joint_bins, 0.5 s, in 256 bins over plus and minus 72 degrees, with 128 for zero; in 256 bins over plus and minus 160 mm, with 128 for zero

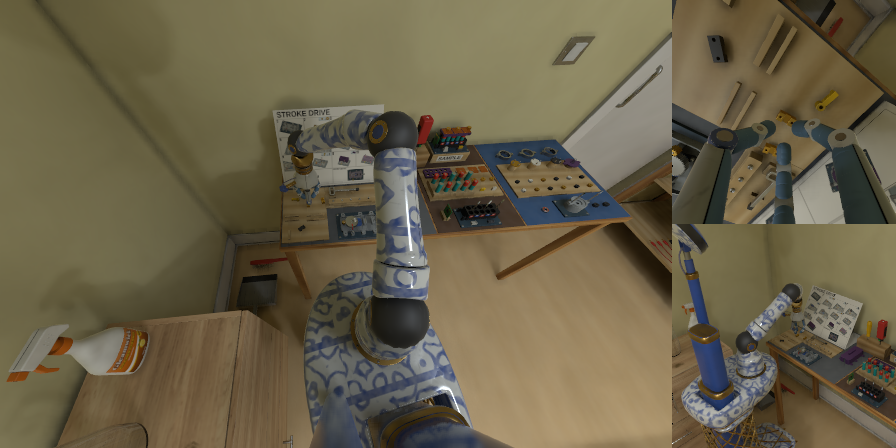R joints 18 55 45 87 -43 57 44, 577 98 45, -1 0 -100, 100 -8 -1, 22, tips 0 -20 147, 16 9 146, -17 10 147. Torso joints 528. Base. Head -14 57. Camera 8 134 729, 52 -13 -84, -25 -97 0

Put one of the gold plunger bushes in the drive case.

126 128 125 136 125 119 134 40 128 128 128 128 128 128 128 128 128 128 128 128 128 128 128
